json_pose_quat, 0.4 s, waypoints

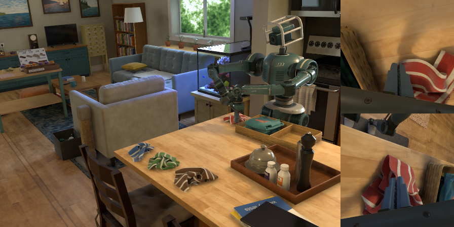R 411 -81 64, -26 52 -81, -37 72 58, 2. L 527 30 42, -1 -4 -100, -41 -91 4, 2. Base. Camera 2107 1427 843, -56 -76 -33, -79 61 -5
{"right": {"position": [0.411, -0.081, 0.064], "rotation": [0.067, 0.221, -0.926, -0.299], "gripper": 0.002}, "left": {"position": [0.527, 0.030, 0.042], "rotation": [0.019, 0.978, -0.208, -0.001], "gripper": 0.002}, "base": [0.000, 0.000, 0.000]}

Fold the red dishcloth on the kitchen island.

{"right": {"position": [0.412, -0.080, 0.066], "rotation": [0.068, 0.221, -0.926, -0.300], "gripper": 0.003}, "left": {"position": [0.527, 0.031, 0.043], "rotation": [0.019, 0.978, -0.208, -0.002], "gripper": 0.003}}
